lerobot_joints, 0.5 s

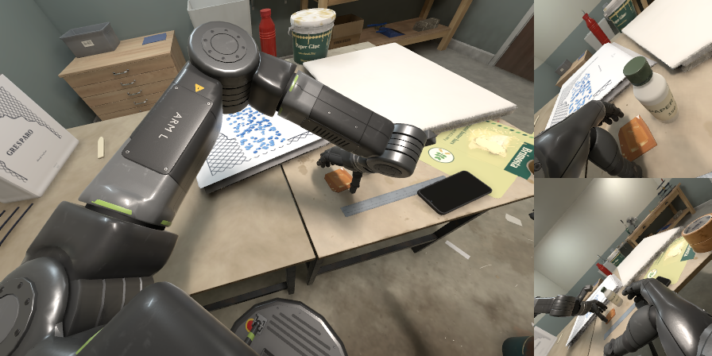R joints 16 63 -5 100 -37 53 -172, 469 -266 903, -17 98 -10, 99 17 -1, 88, tips 15 -5 125, 21 99 126, 4 98 126, -13 99 121, -28 98 105. L joints 116 12 -116 97 75 -93 136, 531 76 794, 0 2 -100, -62 -78 -2, 88, tips 15 5 124, 21 -99 125, 4 -98 125, -12 -99 122, -28 -99 105. Torso joints 165. Camera 157 41 1236, 48 39 -79, 51 -85 -10
{"right_j1.pos": 16.5, "right_j2.pos": 63.3, "right_j3.pos": -4.6, "right_j4.pos": 100.2, "right_j5.pos": -36.9, "right_j6.pos": 52.5, "right_j7.pos": -171.9, "right_grip.pos": 92, "right_thumb_x.pos": 14.9, "right_thumb_y.pos": -4.7, "right_thumb_z.pos": 124.6, "right_index_x.pos": 21.1, "right_index_y.pos": 98.6, "right_index_z.pos": 125.8, "right_middle_x.pos": 3.8, "right_middle_y.pos": 98.4, "right_middle_z.pos": 125.6, "right_ring_x.pos": -12.7, "right_ring_y.pos": 99.0, "right_ring_z.pos": 121.4, "right_little_x.pos": -28.0, "right_little_y.pos": 98.5, "right_little_z.pos": 105.5, "left_j1.pos": 115.7, "left_j2.pos": 11.5, "left_j3.pos": -116.2, "left_j4.pos": 96.8, "left_j5.pos": 75.2, "left_j6.pos": -92.7, "left_j7.pos": 136.0, "left_grip.pos": 92, "left_thumb_x.pos": 15.1, "left_thumb_y.pos": 4.8, "left_thumb_z.pos": 124.3, "left_index_x.pos": 21.0, "left_index_y.pos": -98.5, "left_index_z.pos": 125.3, "left_middle_x.pos": 4.3, "left_middle_y.pos": -98.4, "left_middle_z.pos": 125.4, "left_ring_x.pos": -12.4, "left_ring_y.pos": -98.9, "left_ring_z.pos": 121.6, "left_little_x.pos": -28.2, "left_little_y.pos": -99.1, "left_little_z.pos": 105.1, "t1.pos": 165.1}

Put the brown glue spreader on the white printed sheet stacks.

{"right_j1.pos": 16.7, "right_j2.pos": 63.2, "right_j3.pos": -4.7, "right_j4.pos": 100.1, "right_j5.pos": -37.1, "right_j6.pos": 52.7, "right_j7.pos": -172.0, "right_grip.pos": 92, "right_thumb_x.pos": 14.9, "right_thumb_y.pos": -4.7, "right_thumb_z.pos": 124.6, "right_index_x.pos": 21.1, "right_index_y.pos": 98.6, "right_index_z.pos": 125.8, "right_middle_x.pos": 3.9, "right_middle_y.pos": 98.5, "right_middle_z.pos": 125.6, "right_ring_x.pos": -12.6, "right_ring_y.pos": 99.2, "right_ring_z.pos": 121.1, "right_little_x.pos": -28.2, "right_little_y.pos": 98.6, "right_little_z.pos": 105.7, "left_j1.pos": 114.6, "left_j2.pos": 10.8, "left_j3.pos": -116.6, "left_j4.pos": 95.9, "left_j5.pos": 74.4, "left_j6.pos": -92.2, "left_j7.pos": 136.5, "left_grip.pos": 92, "left_thumb_x.pos": 15.5, "left_thumb_y.pos": 5.3, "left_thumb_z.pos": 124.2, "left_index_x.pos": 20.9, "left_index_y.pos": -98.6, "left_index_z.pos": 125.3, "left_middle_x.pos": 4.4, "left_middle_y.pos": -98.6, "left_middle_z.pos": 125.4, "left_ring_x.pos": -12.5, "left_ring_y.pos": -98.7, "left_ring_z.pos": 121.6, "left_little_x.pos": -28.1, "left_little_y.pos": -99.2, "left_little_z.pos": 105.5, "t1.pos": 165.3}
